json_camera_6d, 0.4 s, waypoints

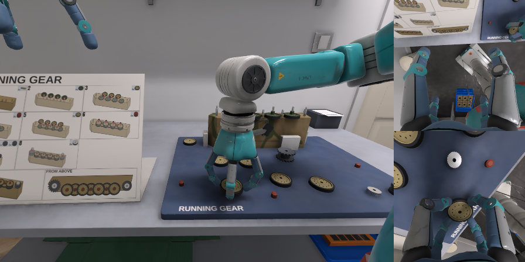R 74 112 347, 0 93 36, -28 34 -90, 44, tips 0 -27 123, 29 0 122, 0 30 123, -29 0 123. L -193 -101 165, 0 93 36, 73 -24 64, 126, tips 0 73 123, 73 0 123, 0 -73 123, -73 0 123. Base. Head -43 21. Camera 1077, 0 -93 -36
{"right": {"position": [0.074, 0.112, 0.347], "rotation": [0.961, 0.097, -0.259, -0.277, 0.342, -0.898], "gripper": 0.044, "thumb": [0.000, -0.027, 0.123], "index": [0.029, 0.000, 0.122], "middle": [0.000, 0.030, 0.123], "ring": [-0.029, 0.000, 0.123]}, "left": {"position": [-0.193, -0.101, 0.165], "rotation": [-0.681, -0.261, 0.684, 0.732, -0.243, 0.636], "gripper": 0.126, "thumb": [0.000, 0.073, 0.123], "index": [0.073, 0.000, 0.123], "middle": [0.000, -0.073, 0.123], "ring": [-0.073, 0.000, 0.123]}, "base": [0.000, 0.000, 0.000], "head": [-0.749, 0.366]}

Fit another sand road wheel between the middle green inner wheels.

{"right": {"position": [0.138, 0.006, 0.419], "rotation": [0.876, 0.170, -0.451, -0.482, 0.310, -0.819], "gripper": 0.029, "thumb": [0.000, -0.018, 0.120], "index": [0.015, 0.000, 0.118], "middle": [0.000, 0.015, 0.118], "ring": [-0.015, 0.000, 0.118]}, "left": {"position": [-0.193, -0.101, 0.165], "rotation": [-0.681, -0.262, 0.684, 0.732, -0.243, 0.636], "gripper": 0.126, "thumb": [0.000, 0.073, 0.123], "index": [0.073, 0.000, 0.123], "middle": [0.000, -0.073, 0.123], "ring": [-0.073, 0.000, 0.123]}, "base": [0.000, 0.000, 0.000], "head": [-0.749, 0.366]}
